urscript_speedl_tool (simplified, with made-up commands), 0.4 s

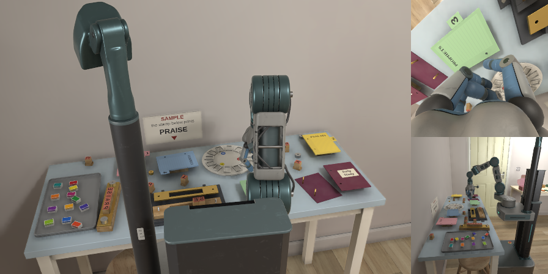R 151 825 1161, -1 100 -1, -40 0 91, 0, tips 0 22 129, 24 0 157, 0 -17 95, -24 0 158. Base. Camera 920, -2 52 86, 100 4 0

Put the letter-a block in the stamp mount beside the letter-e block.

speedl(in_tool([-0.263, 0.046, -0.002, -0.01, -0.01, 1.41]), a=5)
rq_move(254)
set_thumb([0.000, 0.000, 0.000])
set_index([0.000, 0.000, 0.000])
set_middle([0.000, 0.000, 0.000])
set_ring([0.000, 0.000, 0.000])
set_base([0.000, 0.000, 0.000])
